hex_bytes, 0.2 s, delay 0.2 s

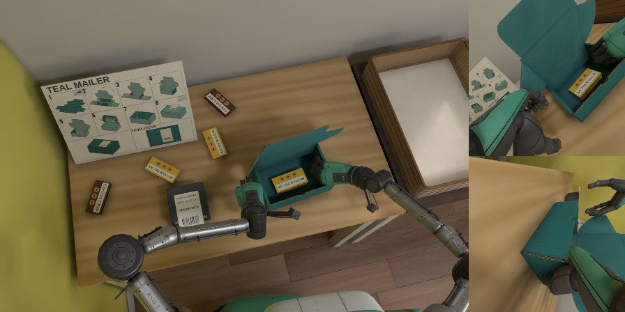R 294 1288 476, -10 71 69, -97 7 -22, 4, tips 14 44 123, 21 62 123, 4 63 124, -12 63 121, -27 63 110. L 58 1200 332, 0 100 1, 10 0 -100, 69, tips 15 -5 124, 21 -89 126, 4 -89 125, -13 -89 122, -27 -90 109. Base. Camera 2121, 0 93 37, 100 0 0

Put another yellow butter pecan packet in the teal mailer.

800800800800800800FFF80080080080080080080080080080080080080080080057A7277F48017EA960470800800800800800800800800800800800800800800800800800800
